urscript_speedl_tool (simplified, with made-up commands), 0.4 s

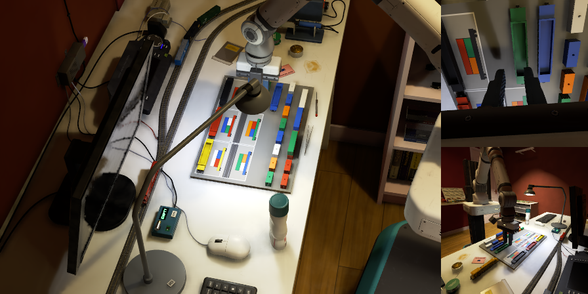R 50 1376 1412, 0 100 -2, 97 0 -23, 25. Base. Camera 1421, -3 75 66, 100 4 0

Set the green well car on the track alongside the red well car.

speedl(in_tool([0.050, 0.020, 0.007, 0.00, 0.00, 0.00]), a=5)
rq_move(198)
set_base([0.000, 0.000, 0.000])
